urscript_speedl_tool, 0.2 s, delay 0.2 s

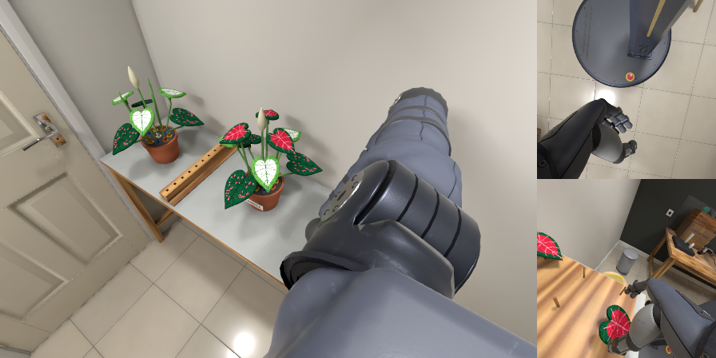R 234 717 284, 11 97 19, 80 3 -60, 86, tips 15 -4 124, 24 97 125, 6 97 125, -10 40 66, -21 39 60. L -51 1042 -415, 22 59 -78, 9 -80 -59, 21, tips 15 -29 124, 21 -64 125, 4 -65 125, -12 -65 122, -28 -67 109. Base. Head -56 49. Camera 1636, 0 75 66, 100 0 0

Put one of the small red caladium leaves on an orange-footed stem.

speedl(in_tool([-0.015, -0.013, 0.055, 0.00, 0.00, 0.00]), a=5) # right
rq_move(28) # right
set_thumb([0.000, 0.000, 0.000]) # right
set_index([0.000, 0.000, 0.000]) # right
set_middle([0.000, 0.000, 0.000]) # right
set_ring([0.000, 0.000, 0.000]) # right
set_little([0.000, 0.000, 0.000]) # right
speedl(in_tool([0.000, 0.000, 0.000, 0.00, 0.00, 0.00]), a=5) # left
rq_move(199) # left
set_thumb([0.000, 0.000, 0.000]) # left
set_index([0.000, 0.000, 0.000]) # left
set_middle([0.000, 0.000, 0.000]) # left
set_ring([0.000, 0.000, 0.000]) # left
set_little([0.000, 0.000, 0.000]) # left
set_base([0.000, 0.000, 0.00])
set_head([0.00, 0.00])
